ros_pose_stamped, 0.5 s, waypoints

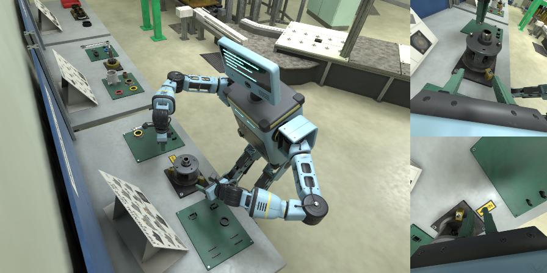R 556 -149 125, 1 0 -100, -42 -91 -1, 20. L 482 155 122, 12 -85 -51, -99 -14 0, 64. Base. Camera 900 770 1134, -40 -60 -69, -86 51 5
right_pose: {position: {x: 0.5557, y: -0.1486, z: 0.1247}, orientation: {x: -0.977, y: 0.213, z: -0.003, w: 0.002}}
right_gripper: {position: 0.0202}
left_pose: {position: {x: 0.4825, y: 0.1548, z: 0.1224}, orientation: {x: 0.657, y: -0.569, z: 0.374, w: 0.324}}
left_gripper: {position: 0.0642}
base: {forward: 0.0000, left: 0.0000, turn_left: 0.000}

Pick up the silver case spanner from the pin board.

right_pose: {position: {x: 0.5626, y: -0.3453, z: 0.0766}, orientation: {x: -0.996, y: 0.093, z: -0.004, w: 0.003}}
left_pose: {position: {x: 0.4825, y: 0.1548, z: 0.1223}, orientation: {x: 0.657, y: -0.569, z: 0.373, w: 0.324}}
base: {forward: -0.0002, left: -0.0001, turn_left: 0.000}
